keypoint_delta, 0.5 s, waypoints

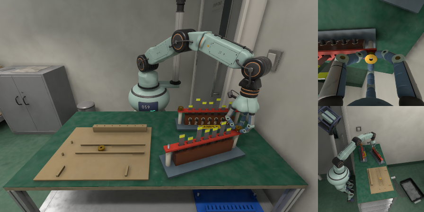R 340 371 507, 1 100 -1, 97 -1 -25, 24, tips 0 -20 146, 17 10 146, -18 10 147. Base. Camera 493, 0 47 88, 100 0 0

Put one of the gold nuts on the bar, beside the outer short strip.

R500499501529500515470500483t500503499i497498499m506497498 B500500500
